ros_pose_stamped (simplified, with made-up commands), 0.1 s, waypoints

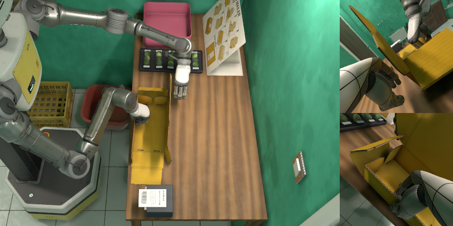R 530 16 839, -29 -1 -96, 94 20 -29, 0, tips 17 41 133, 23 57 134, 7 55 134, -11 51 130. L 720 151 873, -1 -26 -97, 2 97 -26, 26, tips 15 -30 134, 25 -72 135, 7 -72 136, -11 -72 131. Base. Camera 668 -899 2418, 1 52 -85, 100 4 4
right_pose: {position: {x: 0.5295, y: 0.0157, z: 0.8385}, orientation: {x: -0.624, y: -0.768, z: 0.097, w: 0.109}}
right_gripper: {position: 0.0000}
right_thumb: {thumb_x: 0.0171, thumb_y: 0.0412, thumb_z: 0.1332}
right_index: {index_x: 0.0232, index_y: 0.0566, index_z: 0.1339}
right_middle: {middle_x: 0.0069, middle_y: 0.0549, middle_z: 0.1338}
right_ring: {ring_x: -0.0111, ring_y: 0.0506, ring_z: 0.1301}
left_pose: {position: {x: 0.7203, y: 0.1506, z: 0.8726}, orientation: {x: -0.010, y: -0.991, z: 0.130, w: 0.003}}
left_gripper: {position: 0.0260}
left_thumb: {thumb_x: 0.0151, thumb_y: -0.0297, thumb_z: 0.1344}
left_index: {index_x: 0.0246, index_y: -0.0718, index_z: 0.1355}
left_middle: {middle_x: 0.0065, middle_y: -0.0719, middle_z: 0.1357}
left_ring: {ring_x: -0.0109, ring_y: -0.0721, ring_z: 0.1314}
base: {forward: 0.0000, left: 0.0000, turn_left: 0.000}

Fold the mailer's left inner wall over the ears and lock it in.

right_pose: {position: {x: 0.5277, y: 0.0158, z: 0.8339}, orientation: {x: -0.623, y: -0.769, z: 0.098, w: 0.109}}
right_gripper: {position: 0.0004}
right_thumb: {thumb_x: 0.0241, thumb_y: 0.0684, thumb_z: 0.1211}
right_index: {index_x: 0.0215, index_y: 0.0420, index_z: 0.1269}
right_middle: {middle_x: 0.0061, middle_y: 0.0479, middle_z: 0.1301}
right_ring: {ring_x: -0.0110, ring_y: 0.0503, ring_z: 0.1300}
left_pose: {position: {x: 0.7074, y: 0.1243, z: 0.8654}, orientation: {x: -0.010, y: -0.991, z: 0.130, w: 0.001}}
left_gripper: {position: 0.0263}
left_thumb: {thumb_x: 0.0153, thumb_y: -0.0294, thumb_z: 0.1345}
left_index: {index_x: 0.0246, index_y: -0.0720, index_z: 0.1355}
left_middle: {middle_x: 0.0065, middle_y: -0.0720, middle_z: 0.1357}
left_ring: {ring_x: -0.0109, ring_y: -0.0727, ring_z: 0.1315}
base: {forward: 0.0001, left: 0.0002, turn_left: 0.001}
